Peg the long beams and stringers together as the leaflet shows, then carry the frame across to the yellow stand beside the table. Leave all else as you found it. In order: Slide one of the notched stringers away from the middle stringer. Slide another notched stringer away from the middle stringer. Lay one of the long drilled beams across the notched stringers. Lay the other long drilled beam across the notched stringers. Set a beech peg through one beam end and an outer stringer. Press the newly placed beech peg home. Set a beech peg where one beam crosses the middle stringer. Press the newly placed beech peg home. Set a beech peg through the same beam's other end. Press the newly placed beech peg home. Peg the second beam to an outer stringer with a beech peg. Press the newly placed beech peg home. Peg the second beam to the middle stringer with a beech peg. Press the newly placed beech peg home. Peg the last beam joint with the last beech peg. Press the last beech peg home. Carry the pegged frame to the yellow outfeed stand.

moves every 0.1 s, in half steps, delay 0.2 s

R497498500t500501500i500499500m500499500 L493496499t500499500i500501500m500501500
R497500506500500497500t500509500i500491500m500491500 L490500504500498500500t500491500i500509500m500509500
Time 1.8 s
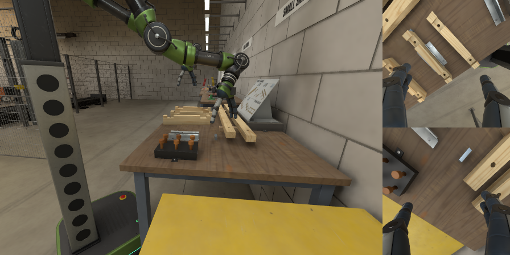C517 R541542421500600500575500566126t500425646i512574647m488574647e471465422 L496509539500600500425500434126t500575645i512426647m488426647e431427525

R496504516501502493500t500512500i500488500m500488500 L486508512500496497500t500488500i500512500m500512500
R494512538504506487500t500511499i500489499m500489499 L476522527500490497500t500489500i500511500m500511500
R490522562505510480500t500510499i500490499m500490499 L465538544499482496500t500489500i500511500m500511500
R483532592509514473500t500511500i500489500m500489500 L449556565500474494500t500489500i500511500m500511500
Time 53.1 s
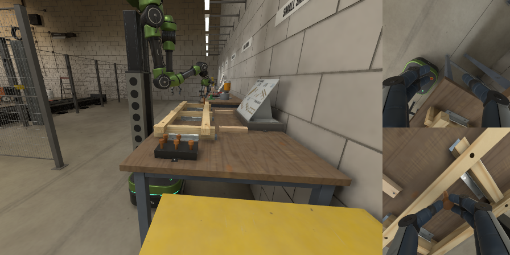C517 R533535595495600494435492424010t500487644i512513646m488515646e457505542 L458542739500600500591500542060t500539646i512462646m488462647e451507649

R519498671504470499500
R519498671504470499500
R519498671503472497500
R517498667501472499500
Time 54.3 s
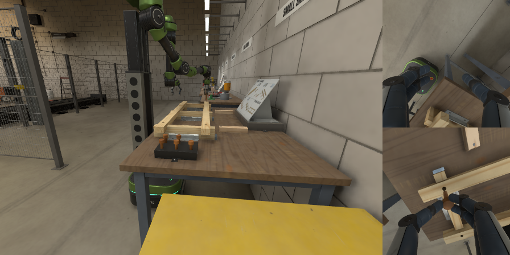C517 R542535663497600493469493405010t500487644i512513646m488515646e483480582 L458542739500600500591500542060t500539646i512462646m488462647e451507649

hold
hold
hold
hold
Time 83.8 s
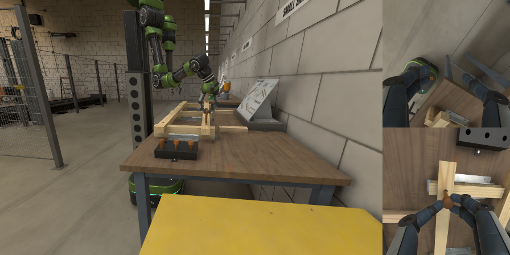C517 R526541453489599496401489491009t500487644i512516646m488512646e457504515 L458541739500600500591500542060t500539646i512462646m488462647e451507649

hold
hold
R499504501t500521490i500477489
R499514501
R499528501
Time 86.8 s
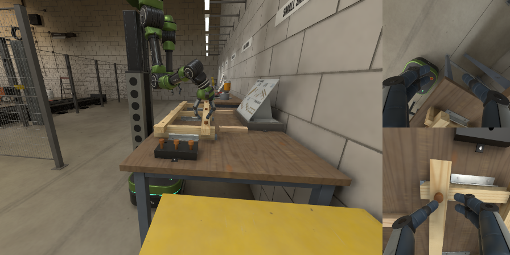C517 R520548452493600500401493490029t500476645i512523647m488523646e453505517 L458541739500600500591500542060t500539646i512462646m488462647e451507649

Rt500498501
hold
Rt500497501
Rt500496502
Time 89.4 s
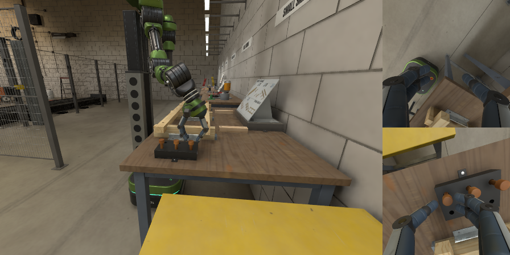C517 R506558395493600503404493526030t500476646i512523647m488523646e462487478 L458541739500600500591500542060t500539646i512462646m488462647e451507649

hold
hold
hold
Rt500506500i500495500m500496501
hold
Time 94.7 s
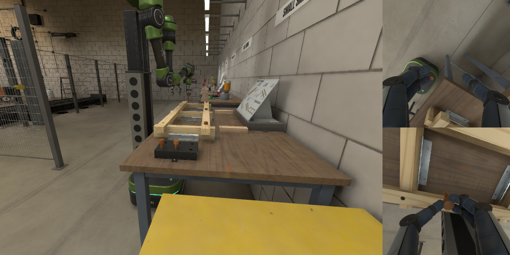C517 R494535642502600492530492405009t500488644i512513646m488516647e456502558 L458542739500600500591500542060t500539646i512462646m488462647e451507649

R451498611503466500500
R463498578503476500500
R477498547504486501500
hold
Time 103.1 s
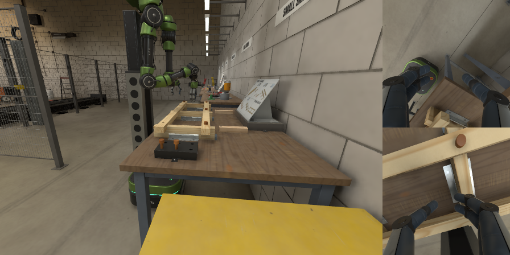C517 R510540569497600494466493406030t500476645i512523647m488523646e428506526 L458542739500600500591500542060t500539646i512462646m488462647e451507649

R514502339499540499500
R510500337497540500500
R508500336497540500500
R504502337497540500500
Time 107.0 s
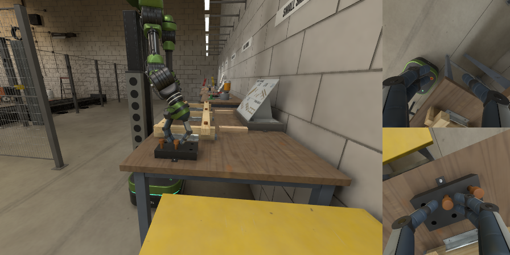C517 R491559397493600502407493535030t500476645i512523647m488523646e455493484 L458541739500600500591500542060t500539646i512462646m488462647e451507649

hold
Rt500505500i500494499m500496500
hold
Rt500505500i500494500m500496500
Rt500505500i500496500m500496500
Rt500505500i500496500m500496500
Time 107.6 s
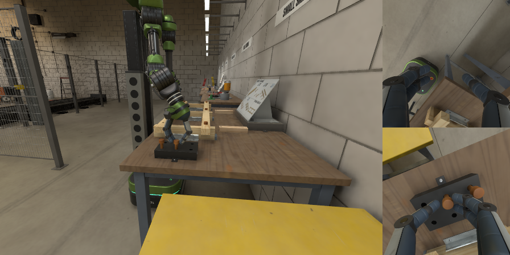C517 R491559397493600502407493535021t500480645i512518646m488519646e455493484 L458541739500600500591500542060t500539646i512462646m488462647e451507649

Rt500505500i500495500m500496500
Rt500500501i500495500m500496500
Rt500505498i500497499m500497499
Rt500515493i500490496m500490496
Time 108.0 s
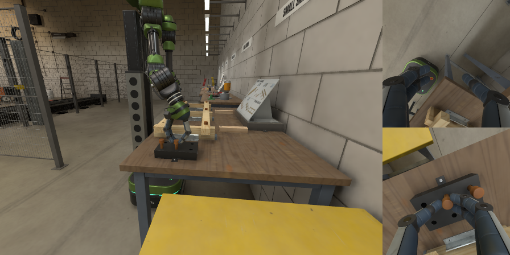C517 R491559397493600502407493535014t500484646i512514647m488516647e455493484 L458541739500600500591500542060t500539646i512462646m488462647e451507649

Rt500525487i500483492m500483493
R499492501t500525486i500481491m500480491
R499482501i500481491m500478490
R499460501t500523488
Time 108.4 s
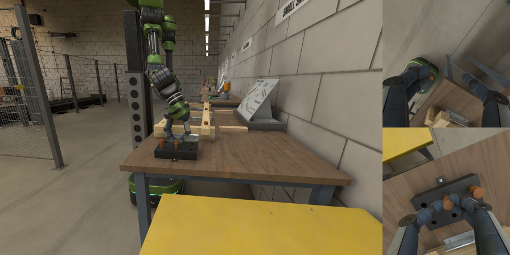C517 R491559397493600502407493535010t500487644i512512646m488516646e455493484 L458541739500600500591500542060t500539646i512462646m488462647e451507649

R500436500
R504420513500496500500
R515414531500488500500
R528424563500476500500
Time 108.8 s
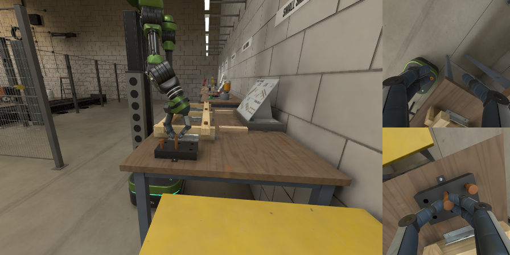C517 R491550397493600502406493535009t500488644i512512646m488516646e455494485 L458541739500600500591500542060t500539646i512462646m488462647e451507649

R541434595500464500500
R547450624501456501500
R551464641503450500500
R546476648503448500500
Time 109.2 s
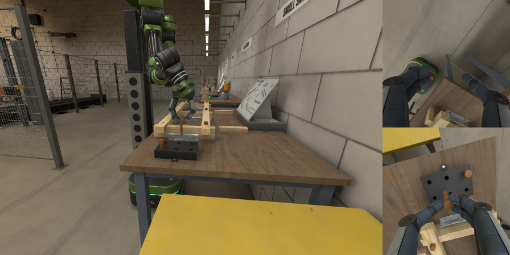C517 R498538410493600500402493517009t500488644i512512646m488516646e455498493 L458541739500600500591500542060t500539646i512462646m488462647e451507649

R541486653503446500500
R532492656503446500500
R525496658503446500500
R520498658503444500500
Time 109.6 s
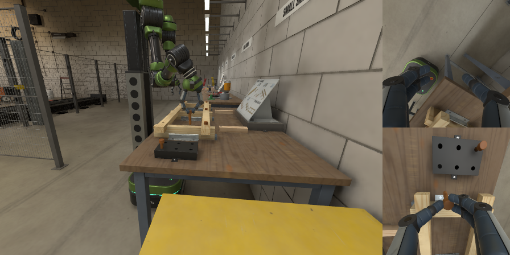C517 R506535436493600498401493486009t500488644i512512646m488516646e454503508 L458541739500600500591500542060t500539646i512462646m488462647e451507649

R513500660503444500500
R506500658503444500500
R499500660503444500500
R491500659503444500500t500522489m500477489
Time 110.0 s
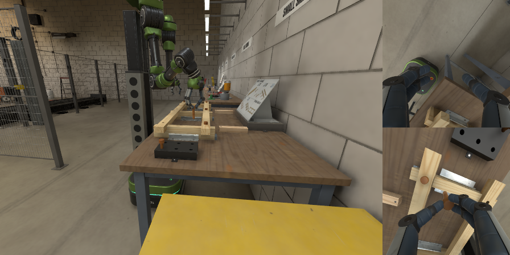C517 R509535463494600496411492455009t500488644i512512646m488516646e448506522 L458541739500600500591500542060t500539646i512462646m488462647e451507649

R483502659503442500500
R476502657501442499500
R469502656503440500500
R463500653503440500500
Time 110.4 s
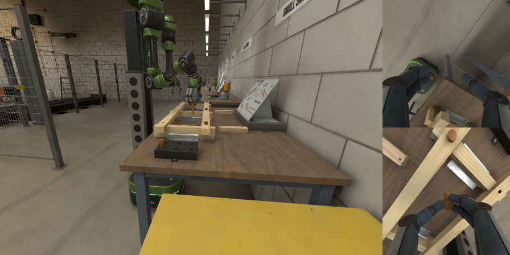C517 R507535490495600494431492428009t500487644i512512646m488516646e438507535 L458541739500600500591500542060t500539646i512462646m488462647e451507649

R456500652503438500500
R449502651503438500500
R442502647503436500500
R433502644503434500500
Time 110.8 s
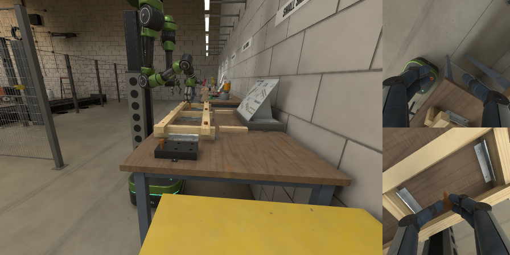C517 R501535516497600492461492408009t500487644i512512646m488516646e422505541 L458542739500600500591500542060t500539646i512462646m488462647e451507649

R427502641503432500500
R422502636503430500500
R417502629503428503500
R421502613503432503500
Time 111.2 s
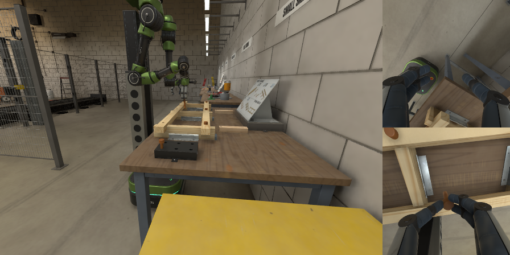C517 R490535541500600492499492400009t500487644i512512646m488516646e406500534 L458542739500600500591500542060t500539646i512462646m488462647e451507649

R428502595503440503500
R443502570503454500500
R460502547503468500500
R476502527503480500500
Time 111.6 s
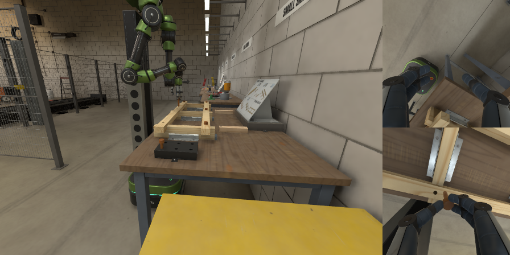C517 R478535558503600492535492407009t500487644i512512646m488516646e404498518 L458542739500600500591500542060t500539646i512462646m488462647e451507649

hold
Rt500521490
R499500501501500501500
hold
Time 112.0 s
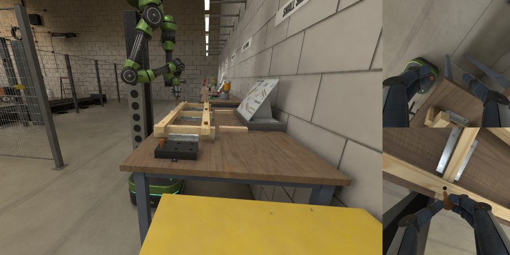C517 R475535562503600493543492410009t500487644i512512646m488516646e404498514 L458542739500600500591500542060t500539646i512462646m488462647e451507649

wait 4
R500500497
R500502497
hold
hold
hold
R501504499
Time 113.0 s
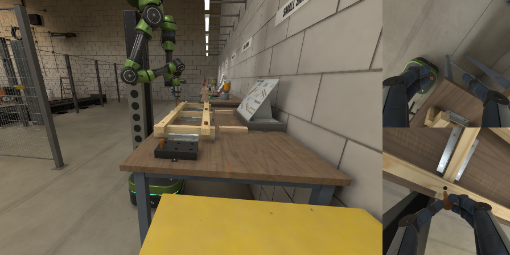C517 R475535562503600494543493410009t500487644i512512646m488516646e404498514 L458542739500600500591500542060t500539646i512462646m488462647e451507649

R503508500497500500500
R506516503494500500500m500476488
R509524506492500500500
R509532503
R506534500494500500500
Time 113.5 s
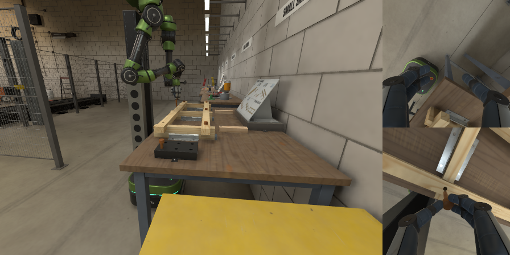C517 R475537562503600492543491410009t500487644i512512646m488515646e406498514 L458542739500600500591500542060t500539646i512462646m488462647e451507649

R503528500
R500518500
R500510500
hold
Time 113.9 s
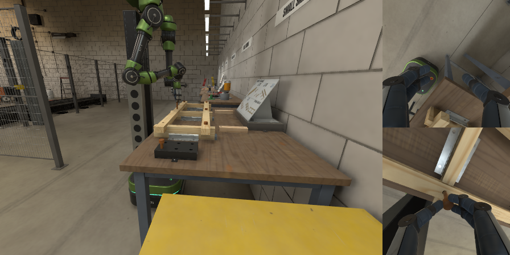C517 R476542563503599488543488410009t500487644i512512646m488515646e407499513 L458542739500600500591500542060t500539646i512462646m488462647e451507649

hold
hold
R499506499
R499514499
R499528499
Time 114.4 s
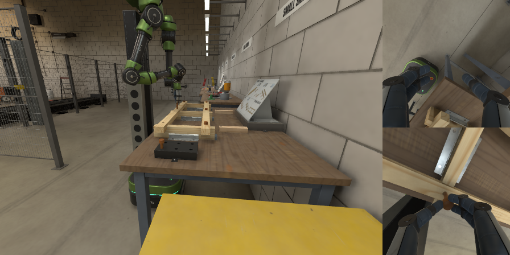C517 R476543563503599488543488410009t500487644i512512646m488515646e407499513 L458542739500600500591500542060t500539646i512462646m488462647e451507649

R499542499
R499552499
R500554497
R500548497
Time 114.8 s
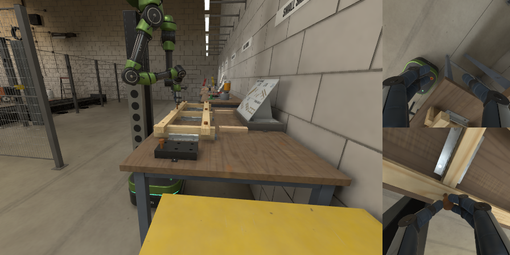C517 R476548563503599488543488410009t500487644i512512646m488515646e407498513 L458542739500600500591500542060t500539646i512462646m488462647e451507649

R499540496
hold
hold
R500512497t500523488m500480492
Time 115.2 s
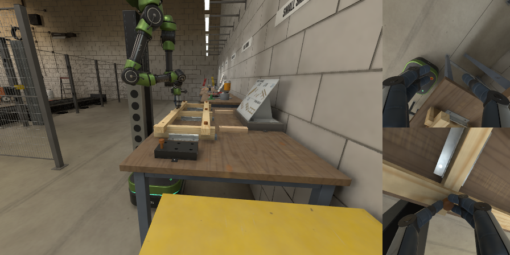C517 R476554563503599488543488410009t500487644i512512645m488515646e406498513 L458542739500600500591500542060t500539646i512462646m488462647e451507649

R500512497500500500500
hold
Rt500517492i500486494m500484494
R501506496t500506498i500495498m500494498
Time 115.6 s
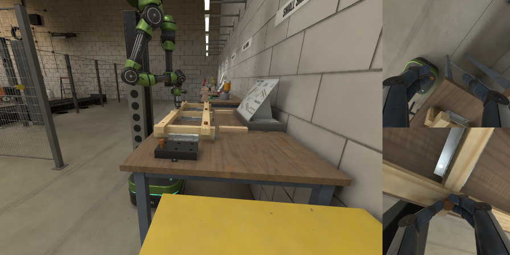C517 R476554563503599489543489410009t500488643i512512646m488516646e406498513 L458542739500600500591500542060t500539646i512462646m488462647e451507649

R501500496t500499500i500501500m500501500
Rt500497500i500501500m500501500
R500498497t500496500i500502500m500502500
R500494497t500496501i500504500m500503500
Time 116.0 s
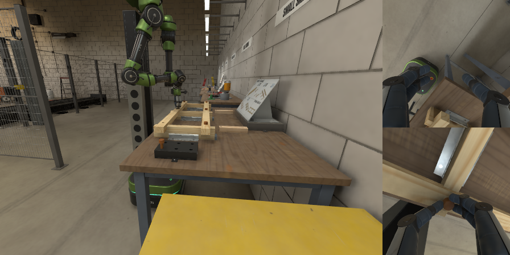C517 R476554563503599489543489410013t500486643i512514646m488519646e406498513 L458542739500600500591500542060t500539646i512462646m488462647e451507649

R499488499503500500500t500492501i500509500m500506500
R499476499506500500500t500493501i500509500m500504500
R499466496506500500500t500495501i500505500m500501500
R503462489506500500500
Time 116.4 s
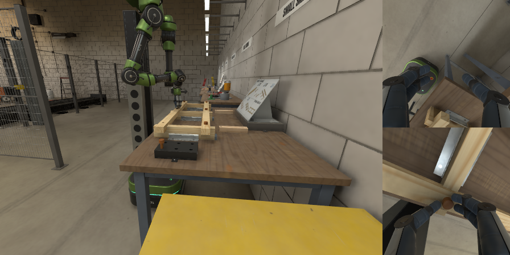C517 R476552563503599490543490410026t500479644i512521646m488523646e406498513 L458541739500600500591500542060t500539646i512462646m488462647e451507649

R508466480506500500500t500499501i500500501
R511484472
R511502469t500499500
R508522474
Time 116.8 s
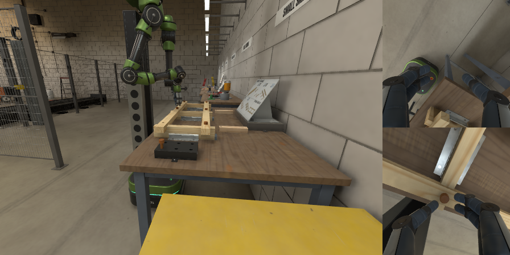C517 R477547560503600493543493410029t500476645i512523647m488523646e403498517 L458541739500600500591500542060t500539646i512462646m488462647e451507649

R505532486
R503532494
R503522497
R501518496
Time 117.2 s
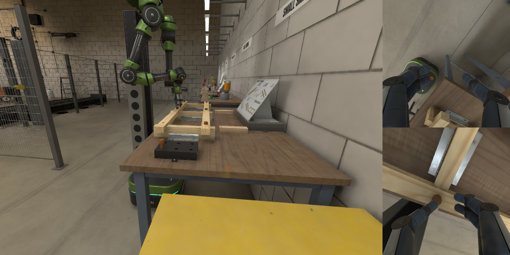C517 R478550557503600494543493410029t500476645i512523647m488523646e402497519 L458541739500600500591500542060t500539646i512462646m488462647e451507649

R501516496499500499500t500499502
hold
R503516494t500498503
Rt500497503
R503514494
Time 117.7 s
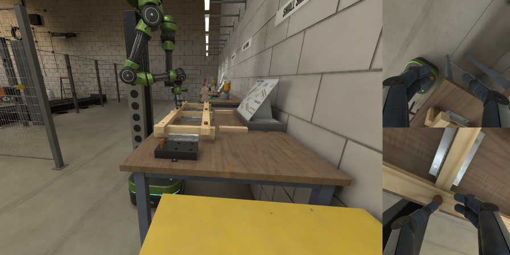C517 R478551558503600495543494410028t500478644i512523647m488523646e402497520 L457542739500600500591500542060t500539646i512462646m488462647e451507649

R503506494t500496503
R503492494
R508472491496504499500
R515452487499510499500t500497501
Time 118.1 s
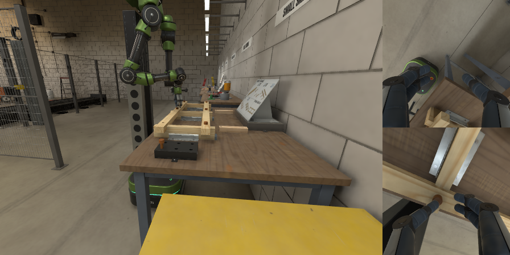C517 R478550557503600495543494410029t500477646i512523647m488523646e402498520 L457542739500600500591500542060t500539646i512462646m488462647e451507649

R536448471499526499500t500500499
R557458452499542499500t500502498
R577476429500558500500
R588488409500566500500
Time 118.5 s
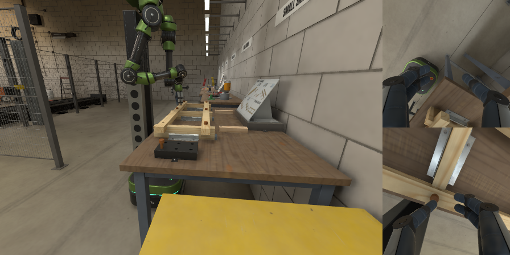C517 R482543554503600494535493407031t500474647i512523647m488523646e404499525 L458541739500600500591500542060t500539646i512462646m488462647e451507649

R590498390499570501500
R588500377497572500500
R580500366497572500500
R571500357499572499500
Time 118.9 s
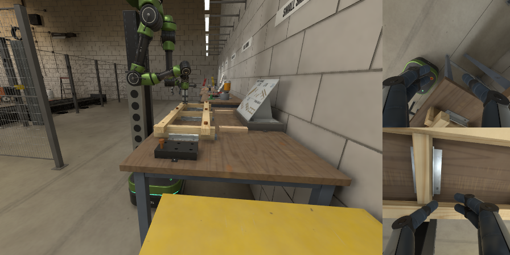C517 R496541539500600494497494400030t500476645i512523647m488523646e415503536 L458542739500600500591500542060t500539646i512462646m488462647e451507649

R560500352499568499500
R551500349497566500500
R540500347497564500500
R530500342497564500500
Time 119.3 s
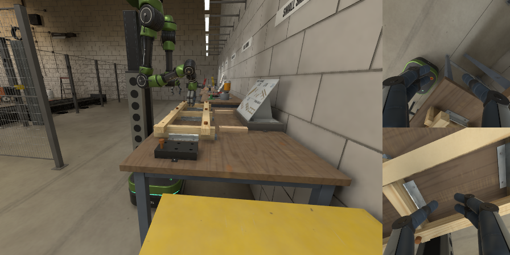C517 R508541515497600495457494410030t500476645i512523647m488523646e429506538 L458542739500600500591500542060t500539646i512462646m488462647e451507649

R518500343497562500500
R509500341497560500500
R500500342497560500500
R490500340497558500500
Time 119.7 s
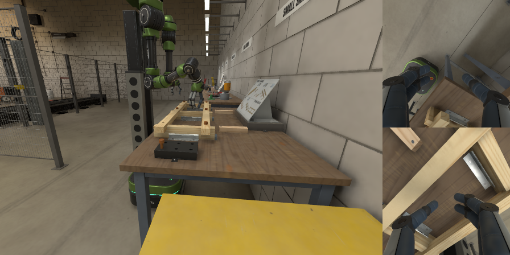C517 R513541488495600496427493432030t500476645i512523647m488523646e442507531 L458541739500600500591500542060t500539646i512462646m488462647e451507649

R480500342497558500500
R470500344497556500500
R462500346497556500500
R454500349497554500500
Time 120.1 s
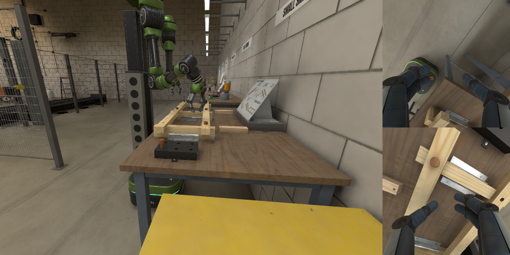C517 R511541461493600498408493461030t500476645i512523647m488523646e449506520 L458541739500600500591500542060t500539646i512462646m488462647e451507649

R444502351497554500500
R437502355499554499500
R428506358500554500500
R421510363499552501500
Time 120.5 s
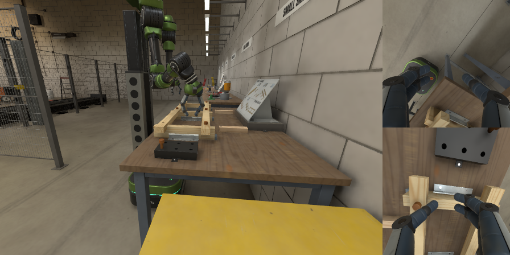C517 R503541435493600500401493492030t500476645i512523647m488523646e452503508 L458541739500600500591500542060t500539646i512462646m488462647e451507649

R414518370499550501500
R412526378497548500500
R418536395497544500500
R428546416497536500500
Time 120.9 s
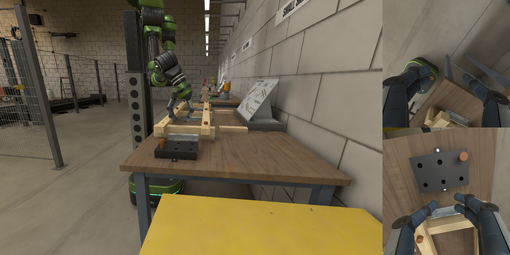C517 R489543412493600503403493523030t500476645i512523647m488523646e451499495 L458541739500600500591500542060t500539646i512462646m488462647e451507649

R451560447499524501500
R471568472
R490560490499506501500
R496546499497502500500
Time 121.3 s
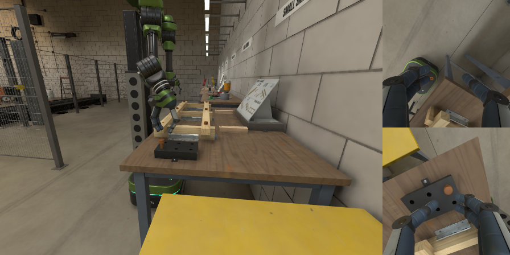C517 R477552398494600504410493542030t500476645i512523647m488523646e449496488 L458541739500600500591500542060t500539646i512462646m488462647e451507649

hold
hold
R500502500
hold
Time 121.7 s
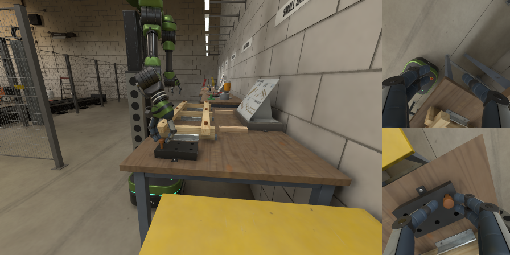C517 R476559398494600503410493543030t500476645i512523647m488523646e449496488 L458541739500600500591500542060t500539646i512462646m488462647e451507649

hold
Rt500504500i500495499m500497500
Rt500505500i500494500m500496500
Rt500505500m500496500
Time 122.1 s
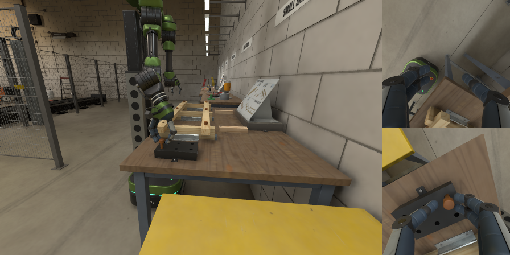C517 R477560398494600503410493543029t500476645i512523647m488522646e449496488 L458541739500600500591500542060t500539646i512462646m488462647e451507649

Rt500505500i500495500m500496500
Rt500505500i500495500m500496500
R499498501t500505500i500495500m500496500
Rt500501500i500495500m500496500
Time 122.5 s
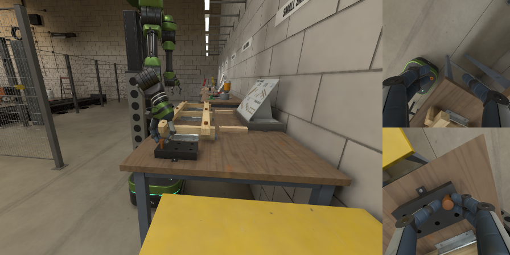C517 R477559398494600503410493543017t500482645i512516647m488518646e449496488 L458541739500600500591500542060t500539646i512462646m488462647e451507649

Rt500505498i500496498m500497499
Rt500516493i500488495m500489496
Rt500525487i500482491m500482492
R499496501t500525486i500480490m500481491
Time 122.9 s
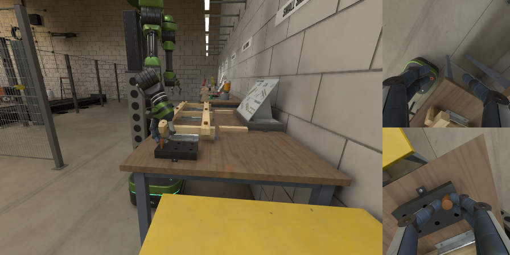C517 R476559398494600503410493543013t500484645i512514647m488516646e449496488 L458541739500600500591500542060t500539646i512462646m488462647e451507649

R499488501t500524487i500480491m500479491
R499476501t500523488m500478490
R499452501
R499432504
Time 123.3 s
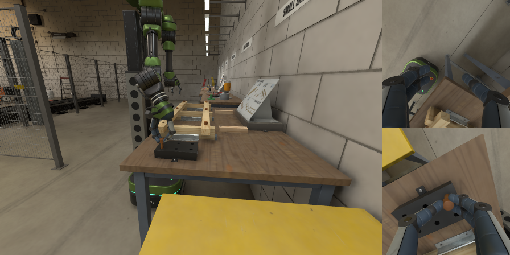C517 R476559398494600503410493543009t500487644i512512646m488516646e449496488 L458541739500600500591500542060t500539646i512462646m488462647e451507649

R497420514
R495422531
R491430561500498500500
R487440588500496500500
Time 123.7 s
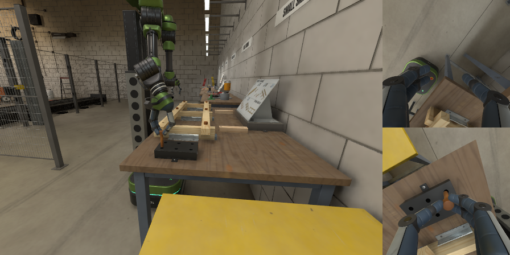C517 R476548399494600503410493543009t500487644i512512646m488516646e449497490 L458541739500600500591500542060t500539646i512462646m488462647e451507649

R482454616
R478464635501496501500
R477476645501494501500
R477484647
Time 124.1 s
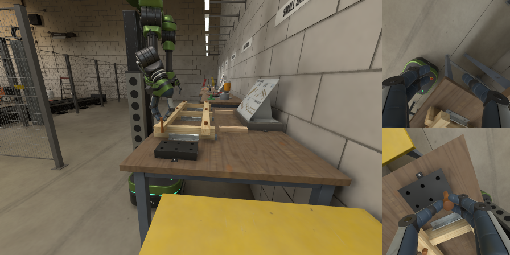C517 R474538414494600502409494542009t500487644i512512646m488516646e446503505 L458541739500600500591500542060t500539646i512462646m488462647e451507649

R477494647503494500500
R478498643
R481500626503496500500
R485500605503496500500
